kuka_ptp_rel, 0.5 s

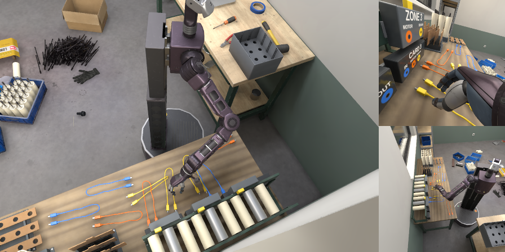R joints 56 32 132 90 -57 -26 38, 25 -634 826, 9 -45 -89, -98 -20 0, 22, tips 13 22 105, 19 57 105, 5 56 105, -8 34 56, -18 33 50. Torso joints 725. Base. Camera -24 -1020 2232, 7 48 -87, 100 0 8

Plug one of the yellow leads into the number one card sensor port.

PTP_REL {A1 -7.41, A2 1.61, A3 0.71, A4 -8.88, A5 -6.58, A6 -1.96, A7 11.05}
GRIP(22.2)
